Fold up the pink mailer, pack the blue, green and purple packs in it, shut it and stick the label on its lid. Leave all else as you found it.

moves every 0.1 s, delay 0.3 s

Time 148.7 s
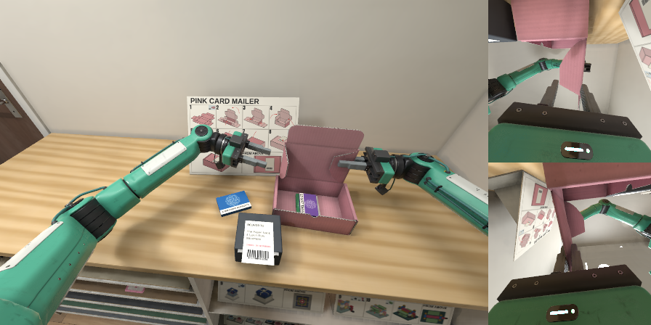C539 R570595368401501517483506402008e648592267 L519597370593517468535481592045e403603322

L493501491513511509500
L493501492513511509500
L493501492513511510500
L493501492513511510500
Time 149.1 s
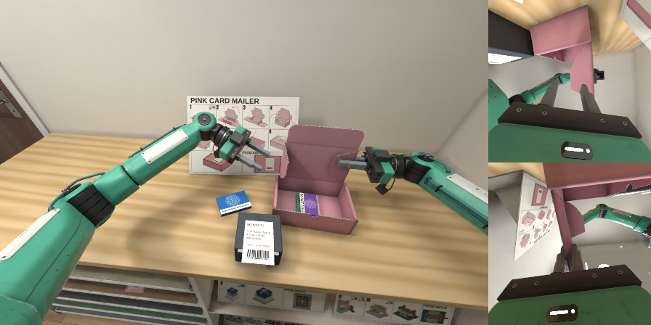C539 R570595368401501517483506402008e648592267 L516597366583537459552470580045e404595326

L493501492513512510500
L493502492513512510500
L493504492513511510500
L494506491513511510500
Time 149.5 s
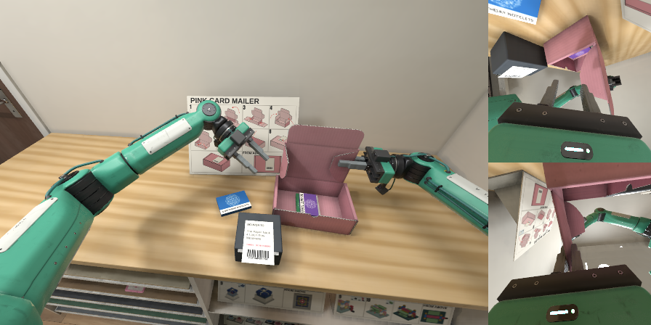C539 R570595368401501517483506402008e648592267 L514598363570556455569465564045e405588329

L495506491513511510500
L495507491513511510500
L495508491514511510500e503484504
L495508491514512510500e504484504
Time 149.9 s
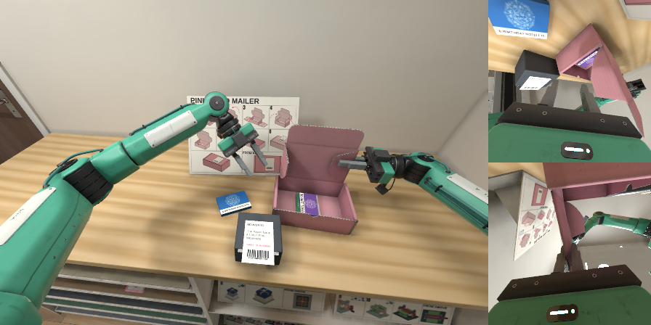C539 R570595368401501517483506402008e648592267 L511600359552575458584465542045e407579332

L496507492513511510500e506486504
L496506492513511510500e507487504
L496506492513511510500e505488503
L496506492513511509500e505488503
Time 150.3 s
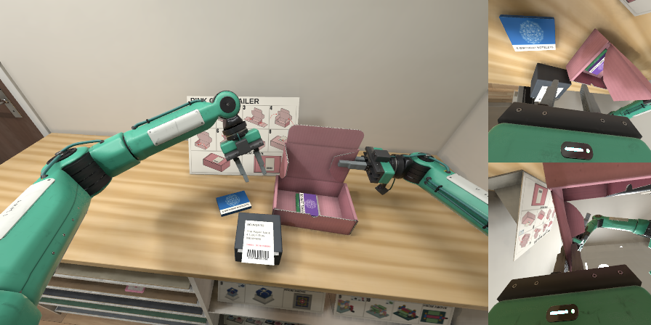C539 R570595368401501517483506402008e648592267 L509603356536587466593471523045e408575333

L495507492513511510500
L495506492513512510500
L496505493512512509500
L495504495511513508500
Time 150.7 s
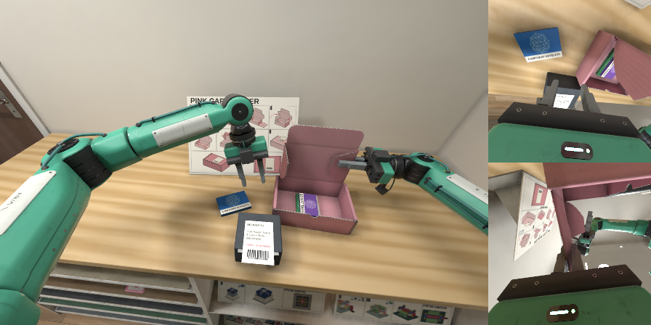C539 R570595368401501517483506402008e648592267 L507606352517597481599483501045e410568334

L494504498508514506540
L492502502505516503540
L491501505503518502540
L490500506501519501534
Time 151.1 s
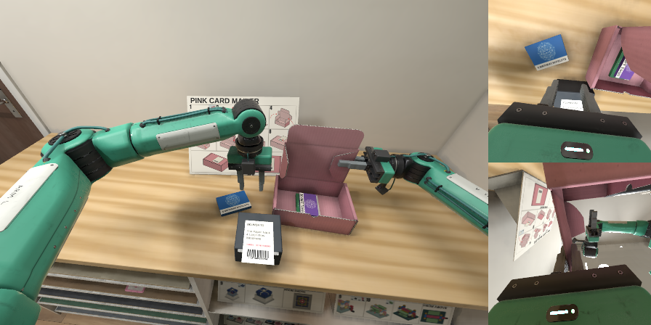C539 R570595368401501517483506402008e648592268 L505608350503600497598497480045e412564335

L491500506500519500500
L490501507500519500500
L490502507500520500500e493498498
L490504507500520500500
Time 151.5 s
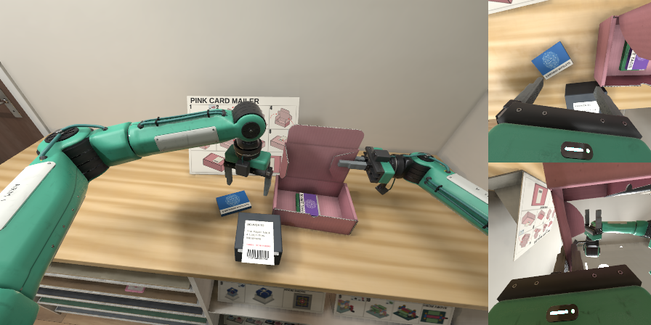C539 R570595368401501517483506402008e648592267 L502609352500600500590500455108e410564335

L491505507500520500500
L491507507500519500500
L490510507500519500500
L490516507501519500500
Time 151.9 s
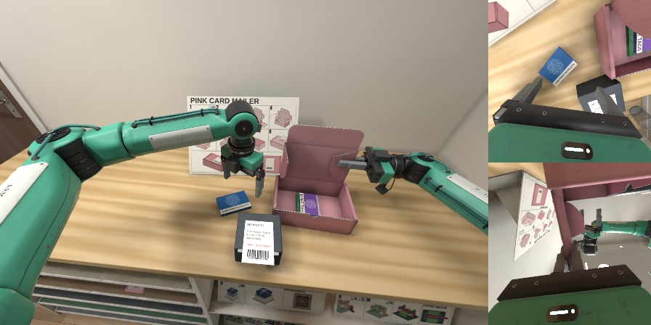C539 R570595368401501517483506402008e648592267 L498610355500600500573500432108e407564334

L490521507501520500500
L491526507500519500500
L491528507500518500500
L494519504500512500500
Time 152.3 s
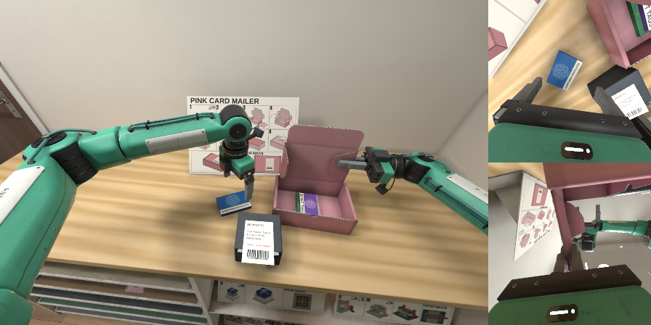C539 R570595368401501517483506402008e648592267 L494616358500600500550500414108e404567332

hold
L500500500
hold
hold
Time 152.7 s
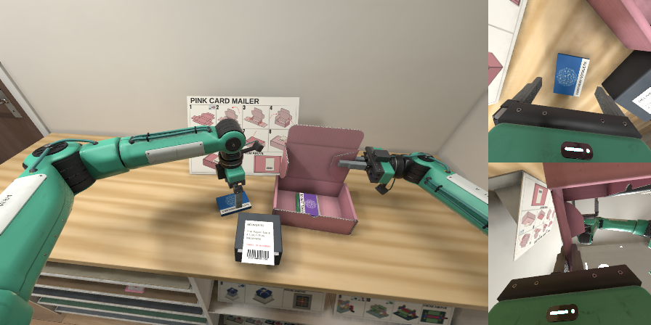C539 R571595368401501517483506402008e648592267 L491625360500600500531500405108e402571331

hold
L499500500
hold
L499500501
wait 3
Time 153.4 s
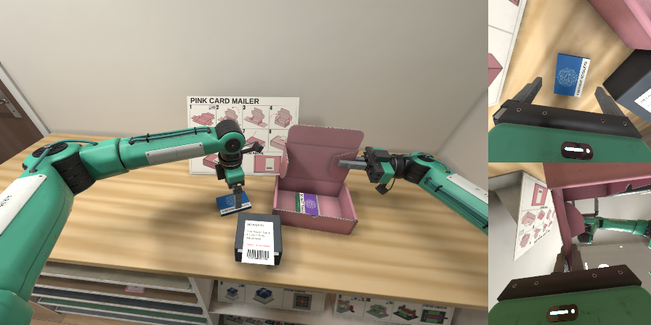C539 R570595368401501517483506402008e648592267 L491625360500600500531500405108e402571331

L499517499e499505499
L499534499
L498534499500499500500
L499521500
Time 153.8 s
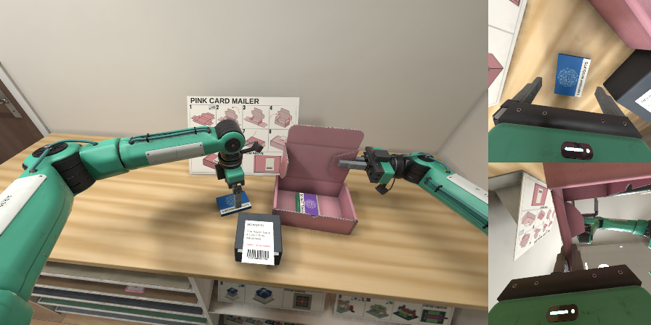C539 R570595368401501517483506402008e648592268 L491627360500600500531500405108e402572331

L499510500
hold
hold
L500499499500500500460
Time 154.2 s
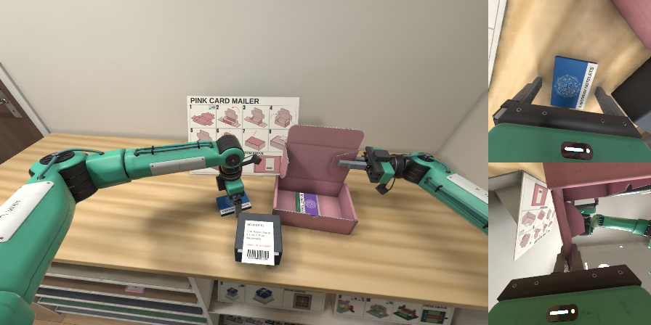C539 R570595368401501517483506402008e648592267 L491637360500600500532500405108e402577330

L500499499500500500460
L500500500500500500460
L500500500500500500460
L500500500500500500490
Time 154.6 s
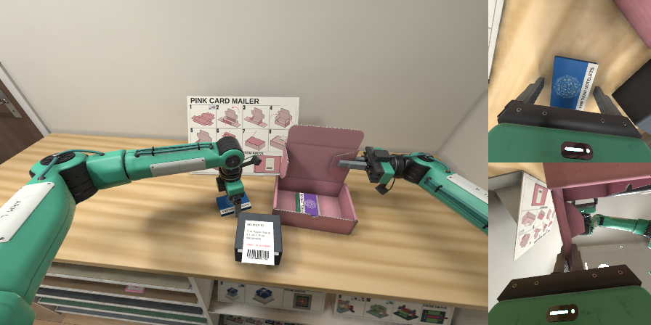C539 R570595368401501517483506402008e648592267 L491637360500600500532500405079e402576330

L500500500500500500490
L500498500500500500490
L500485500
L499473500
L499478500
hold
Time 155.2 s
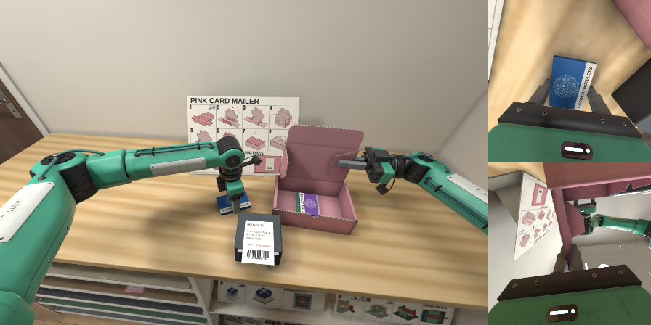C539 R570595368401501517483506402008e648592267 L491637360500600500532500405072e402576330

L500499500
hold
L500497499500499500500
L503481497500492500500
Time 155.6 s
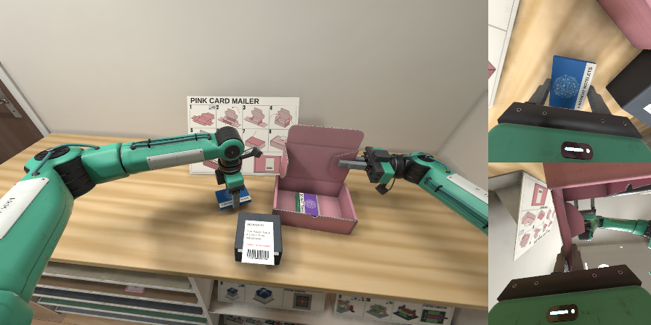C539 R570595368401502517483506402008e648592268 L491630360500600500532500405072e402573331

L507465494500485500500e505483504
L510460493500481500500e507479505
L510465492500481500500
L509475492499481500500
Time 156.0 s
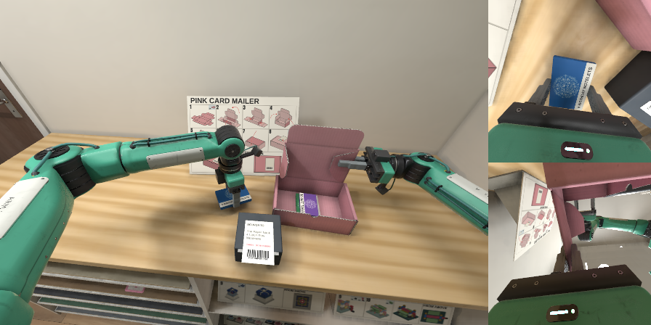C539 R571595368401502517483506402008e648592267 L492625359500600500539500408072e402570332

L509484493499481500500
L509490494500480500500
L509493493500480500500
L509495493500480500500
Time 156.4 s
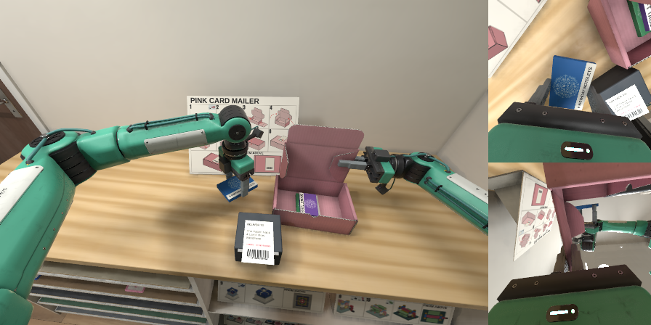C539 R570595368401502517483506402008e648592268 L495612357500600500560500420072e405565333

L509497493500481500500
L509499493500481500500
L509499492500481499500
L511500492500481499500
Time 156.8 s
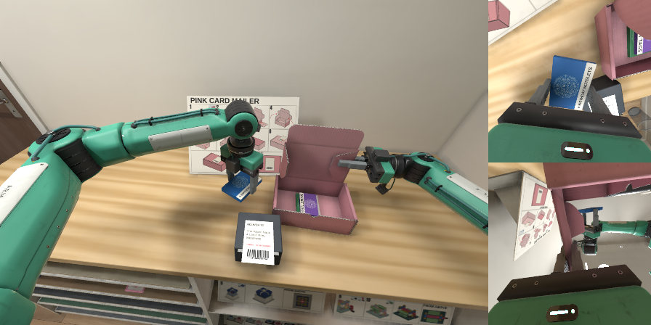C539 R570595368401502517483506402008e648592267 L499609353500600500583500444072e409564334

L514500492500483500500
L523501491499486500500e521499505
L531502490500490500500e528499506
L542503488500495500500e541500507
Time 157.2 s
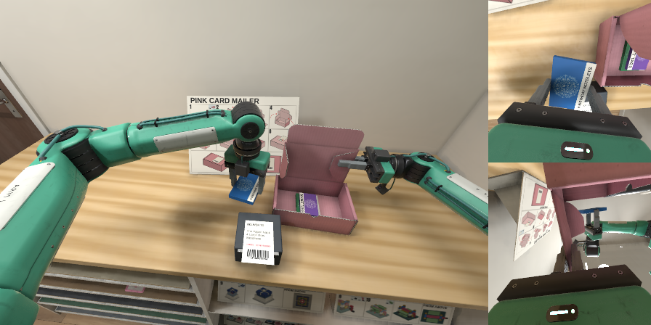C539 R571595368401502517483506402008e648592267 L504609350500600500595500469072e413564335

L549504488e548501506
L553503489
L554504492
L554504499
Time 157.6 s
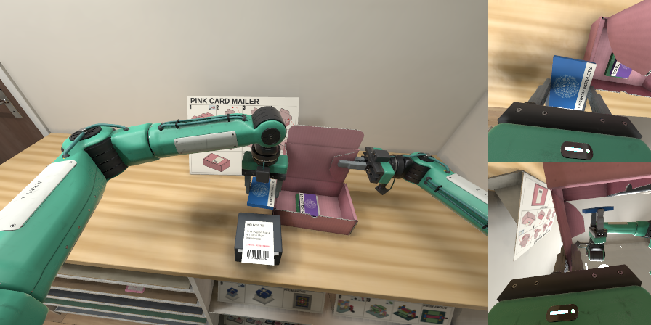C539 R570595368401502517483506402008e648592268 L519610346500600500598500481072e429564338

L552505508
L544511518
L534520523
L519531521501499499500e522512494
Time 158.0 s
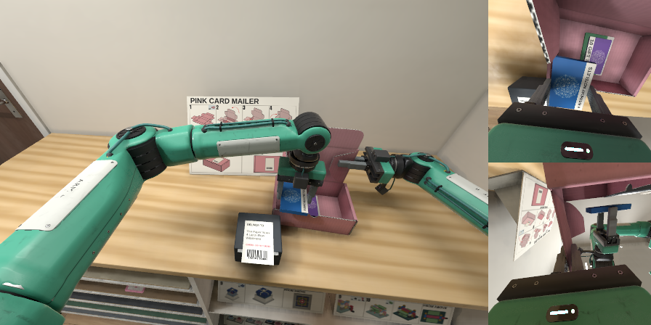C539 R570595368401502517483506402008e648592268 L541612343499600499598501481072e451565337

L507537515e510515496
L500532508
L498520503
L498509501
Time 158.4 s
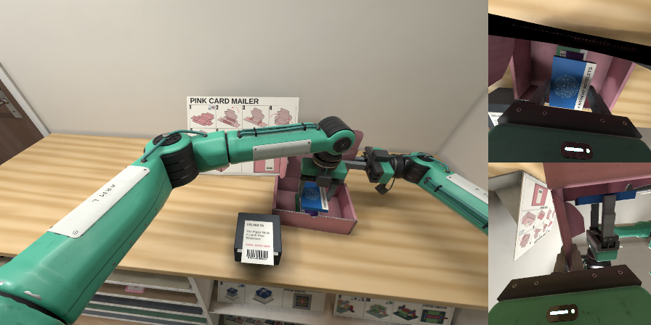C539 R570595368401502517483506402008e647592268 L553620350499600499598501481072e461568335

L499503501
L499500500
hold
L499500500500500500518
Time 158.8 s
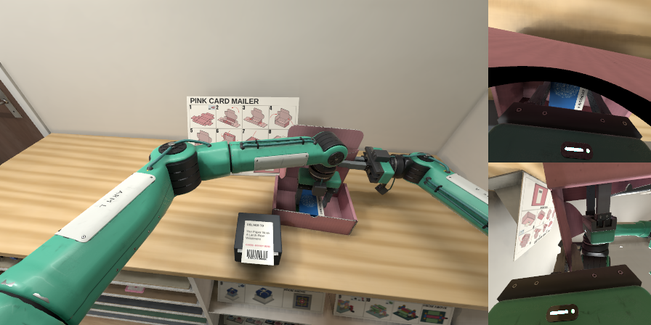C539 R570595368401502517483506402008e648592267 L554630352500600500598500481072e462573334

hold
hold
hold
L499497499
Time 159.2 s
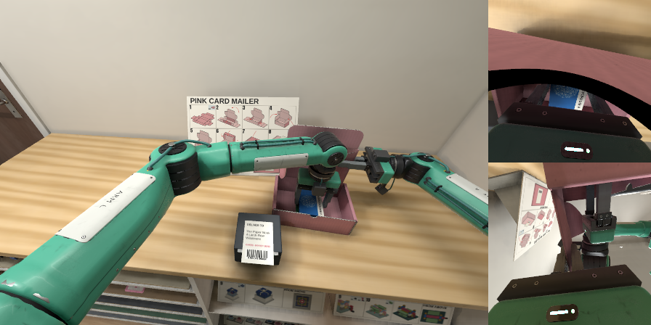C539 R570595368401502517483506402008e648592268 L554630353500600500598500481090e462573334

L499485499
L499471497501500500460
L499463487505500499460
L499461475509500498460e491476504
L499462467513500498460
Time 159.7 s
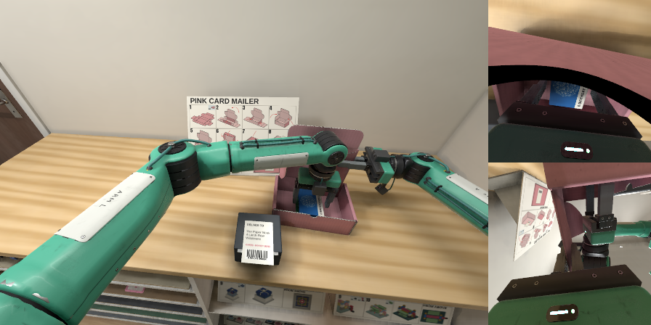C539 R570595368401502517483506402008e648592267 L554628352500600500598500481090e462572334

R500508499500501497500 L500463463516500497460
R498505494506500497500 L503465462516500497474
R497502489513500497500 L505464464515500498500
R497503485517500497500 L507463466513500498500
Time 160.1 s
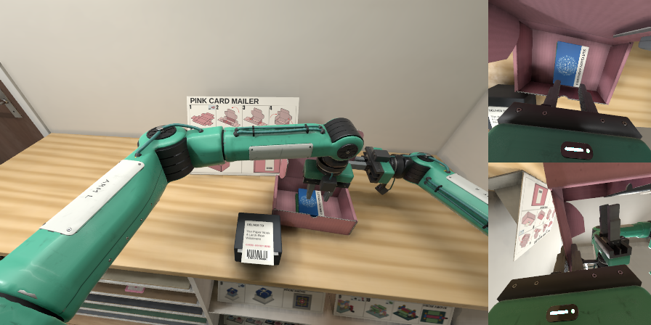C539 R570595368401502517483506402008e648592267 L553610342503599515598500481015e458559336

R497504484518500497500 L508460469512500498500e518468492
R497505484519500497500 L510456481508500498500
R497506485519500497500 L512456494504500499500e514467490
R496507486519500497500 L508472501e508476493
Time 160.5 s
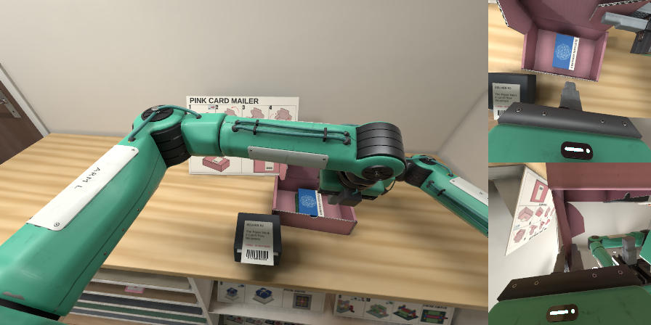C540 R569596363401502517484524404008e649593262 L556594327507593536598500481000e463547333

R497508487519500497500 L503489500
R497509487519500497500
R497509487518500497500
R497510487518499497500e501505491
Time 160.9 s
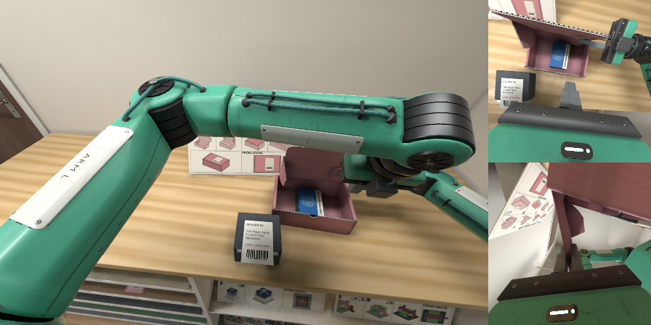C540 R568598358402502518485546412008e650594258 L560580324508591542598500482000e466537331

R497511488519499497500e500505492 L499501501
R497512488518499497500 L500508508e499498500
R497511490517500497500 L502517516e498502501
R498507493511500498500 L503522521
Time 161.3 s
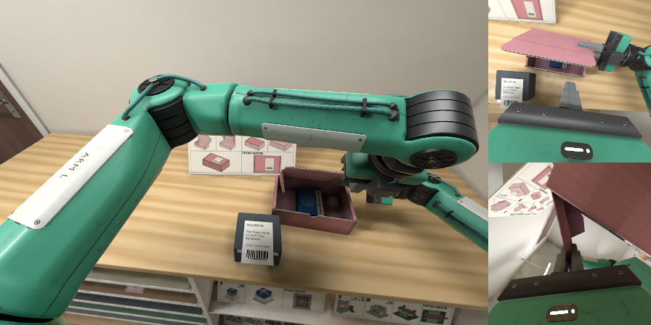C540 R567602352402502518488570430008e650596253 L560580324508591541598500481000e466537331

L503524520
L501523511
L499525501
L498527495
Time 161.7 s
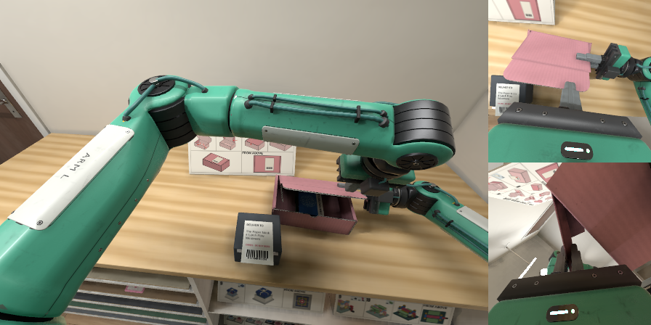C540 R567606349402502519491583445008e650598250 L561587330508591541598500481000e466538331

L497530493
L497531492
L498531495e502524502
L500526504
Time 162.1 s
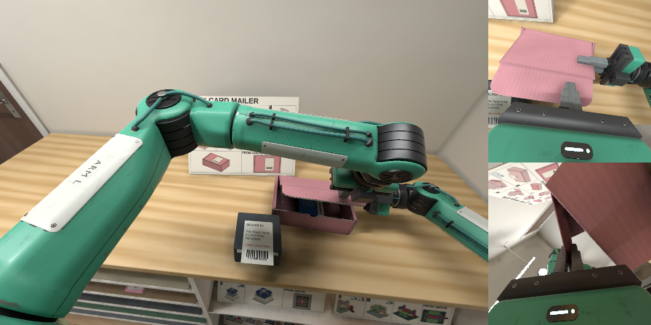C540 R567607349402502518492584446008e650598250 L561598332508591542598500481000e466546332

L501522514
L501515514
hold
hold
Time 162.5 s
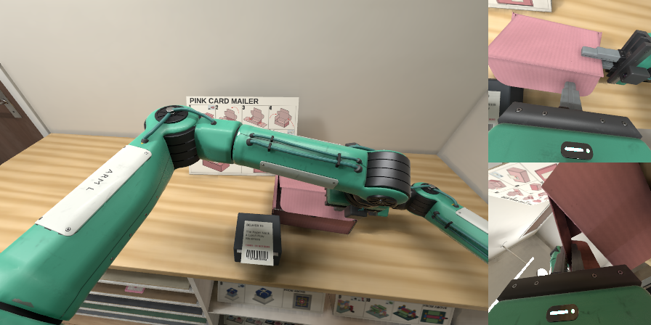C540 R567607349402503519492584446008e650598250 L562609333508590542598499481000e466553333

hold
L498498505501501500500
R498501497501499500500 L497500508501502500500
R497504495505499499500 L497504506
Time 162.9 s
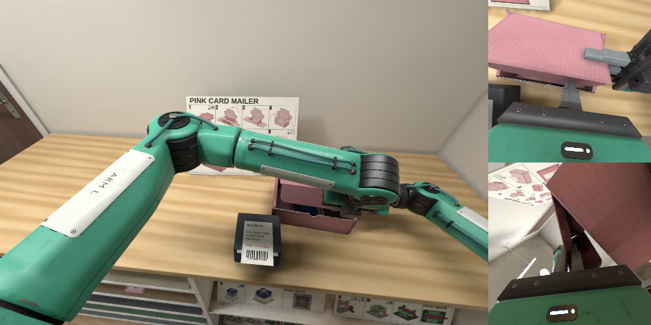C540 R567607349402502519491583445008e650598250 L562612335508591541598500481000e466555333

R495508493508498497500 L497509502
R495510492510498497500 L498512499
R496510491511498497500 L498513497
R496510492511498497500 L498513496
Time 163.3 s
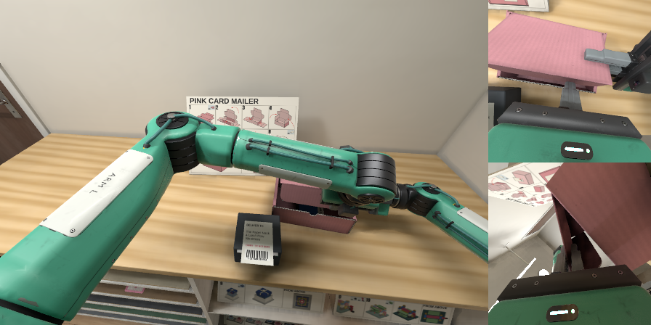C540 R567608350402502521491586450008e650599249 L561613336509591541598500479000e465556333

R497510493510498498500 L498512496
R497507495507499499500e495511499 L498507497
Re497507500 L497499498500500500500e500498500
R498502497500499499500 L493487497496500501500e495493501
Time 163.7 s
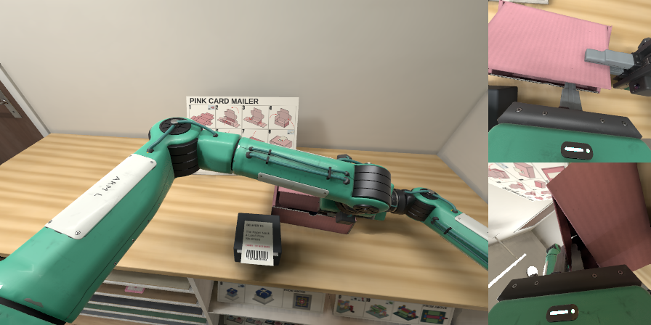C540 R566611348402503521495593464008e649601247 L561619334509591541598500479000e465559333

Re500500502 L489473497491500502500e490489503
L488465504487500502500e488489503
L489466513484500503500
R499501498 L488476525487500502500
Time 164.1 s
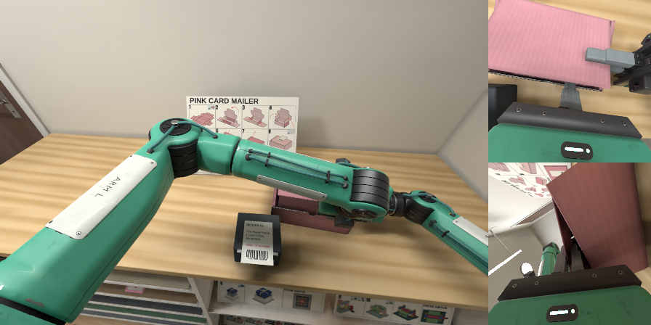C540 R566613347402503521496595469008e649603247 L559617333508592537598500479000e463557334

L487489532492500501500
L487503529
L489510521499500501500
L493509511
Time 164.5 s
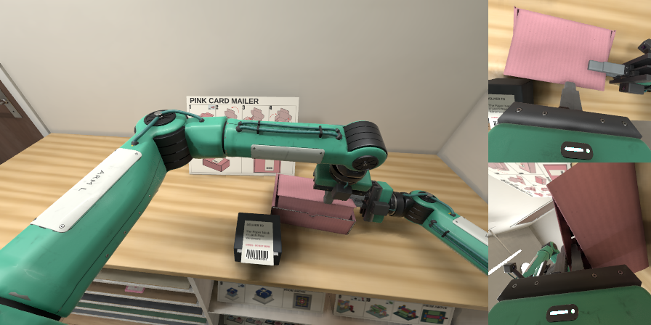C540 R566612347402503521496595469008e649602247 L555606340505598519598500479000e458555335

hold
hold
hold
hold
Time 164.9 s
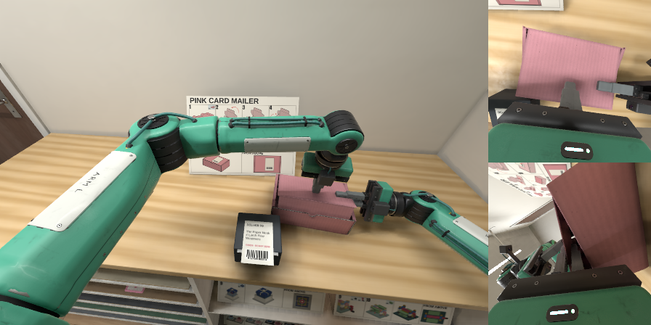C540 R566612347402503520496595468008e649602247 L552609348503599516598500479000e456557336

hold
L498498498
hold
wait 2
R500499500499500500516e497506501
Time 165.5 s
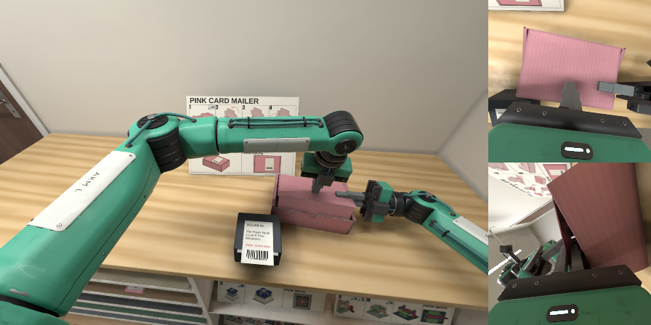C540 R566612347402503520496595468008e649602247 L551608348503599517598500479000e456557336

R500498500e496508501
hold
R500499499500499498500
R507499498499497492500e502494504
R515499496497495486500
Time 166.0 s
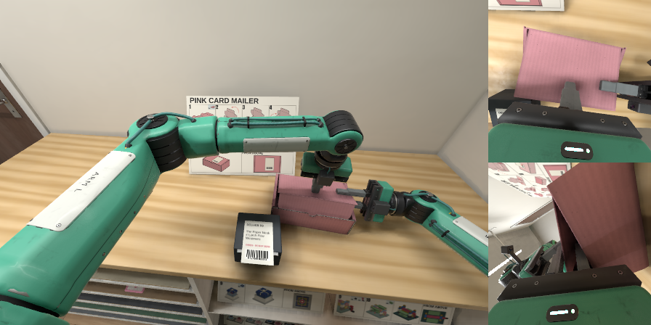C540 R566612347402503520496595468024e648604247 L551608348503599517598500479000e456557336

R519498495497493482500
R520497495497493481500 L499500499
R519496496496493482500
R518496497496493482500 L499502499
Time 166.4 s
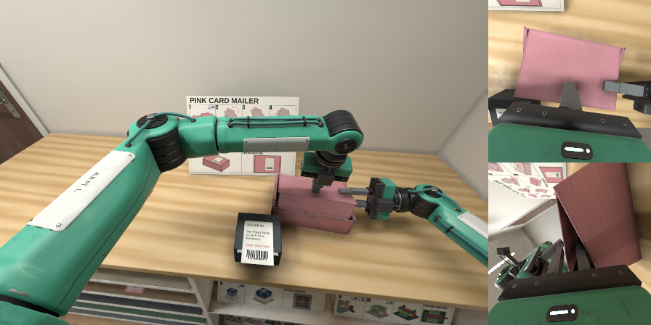C540 R570612346403517515511593465024e651598249 L551608348503599517598500479000e456557336

R516496498497493481500 L497508497498500500500
R515495498498494481506 L496516495495500501500
R513495499499495481500 L495523493492500502500e501513500
R512496501500496481500e499488515 L496522493491500501500
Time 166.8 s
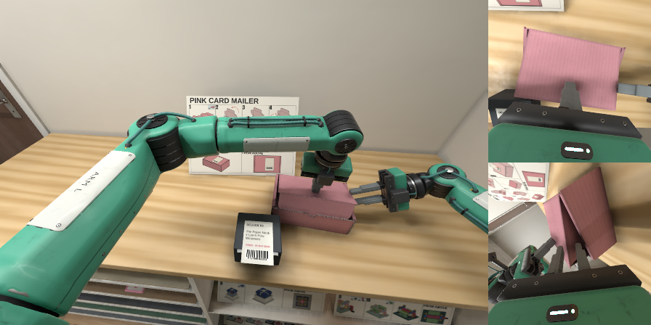C540 R578611345410543504538585463024e653590253 L551608348503599517598500479000e455557336

R510495502501496481500 L497518492492500501500
R509494502502497480500 L497514490494500501500
R509496501502497480500 L497513490495500501500
R511495502502497481500 L498507493496500501500
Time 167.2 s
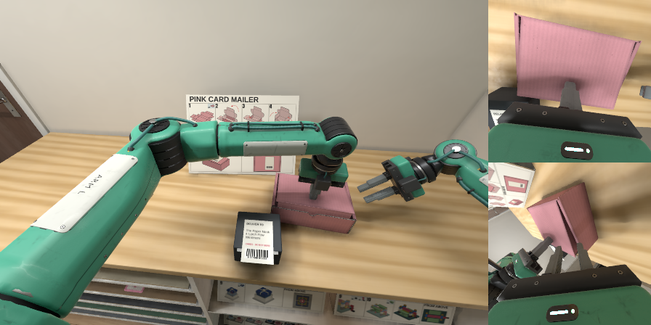C540 R584609345424565497562570465030e652584258 L550616345502600506598500479000e455562336

R511495503502497480500 L498504496
R510495503502497480500 L499503497
R510495503502497480500 L499498501502500500500
R511494503502497481500 L499490505504500499500
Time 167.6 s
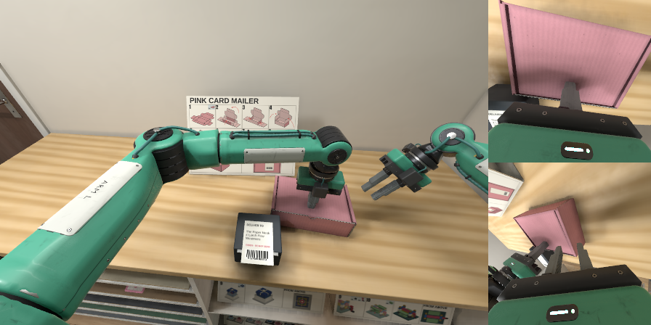C540 R589608347446584496581551470030e652581264 L550620343500600499598500479000e456565336

R511494503503496481500 L491475511
R511493503503496480500 L481463516502500499530
R510492503502497480500e495488515 L472466522500500500500
R509492503502498481500e497483512 L468477526
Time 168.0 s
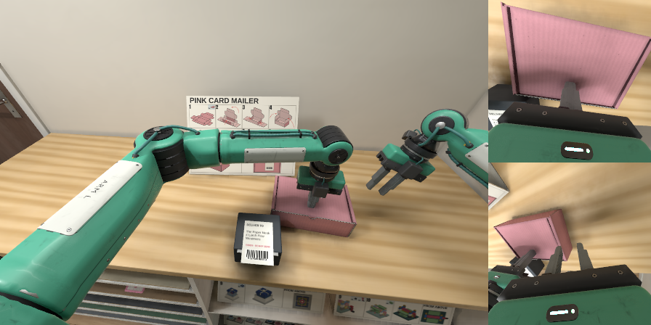C540 R593606348468595497592530474030e650579268 L550619344500600502598500479000e456564336

R506495502501498488500e498487508 L466488532
R502498500 L465494535499500500500
R500499499500500499500 L464498536
L463498536499500500500
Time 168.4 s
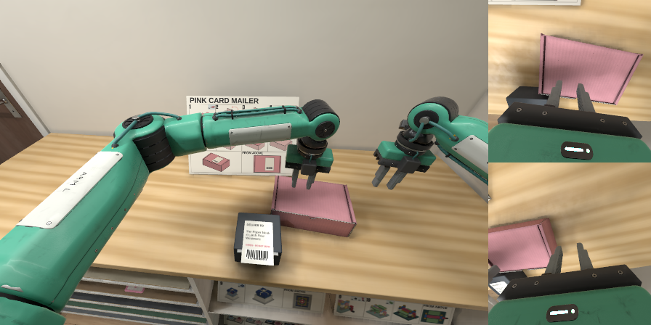C540 R599604350499600500598501480030e649572274 L538606354501600503598500479030e444557337

L462498536499500501500
L465498533499500501500
L478499521
L492499507500500500500
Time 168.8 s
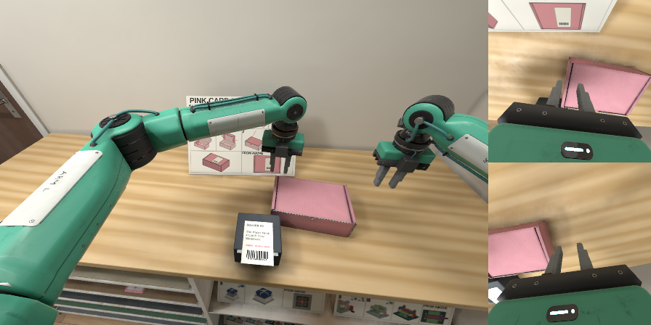C540 R599604350500600500598499480030e649572274 L526606368501600501598500479030e436558338

L499499499
hold
B499500500
B491501500
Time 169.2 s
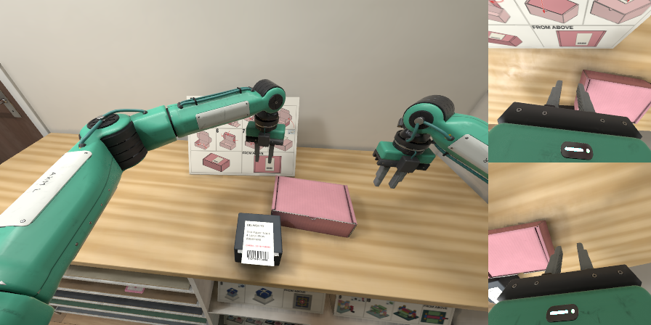C540 R599604350500600500598500480030e649572274 L517605378500600500598500479030e432558337

B478501500
B462502500
B451503499
B444503499
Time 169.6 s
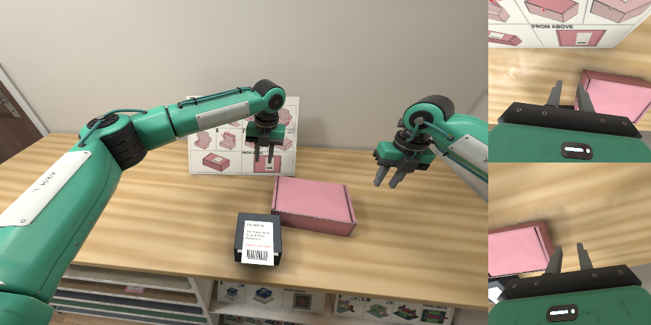C540 R599604349500600499598500480030e649572273 L516606377500600500598500479030e431558336

R499499499 B442503499
B447503499
B458503499
B471502500
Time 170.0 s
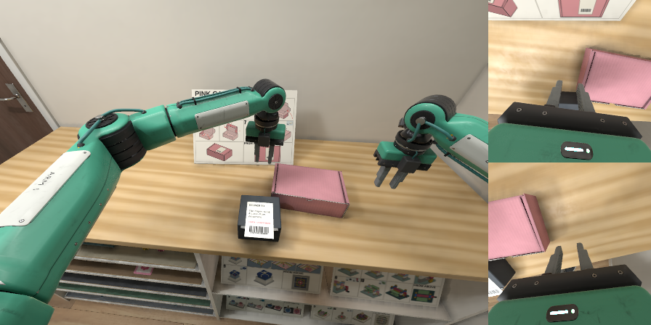C540 R599603349500600500598500480030e649572271 L516605377500600500598500479030e431558335

B487501500
hold
hold
hold
